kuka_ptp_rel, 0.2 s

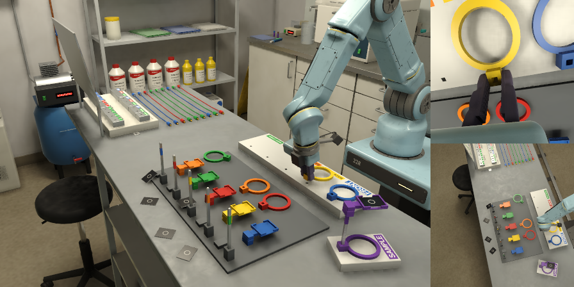R joints -6 35 -5 117 -8 49 -15, 461 16 63, -25 0 -97, 0 100 0, 17. Torso joints 578. Base. Camera 1141 680 612, -45 -78 -44, -87 50 -1

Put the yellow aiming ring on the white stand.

PTP_REL {A1 0.03, A2 0.22, A3 0.03, A4 0.06, A5 0.12, A6 -0.33, A7 0.06}
GRIP(0.0)
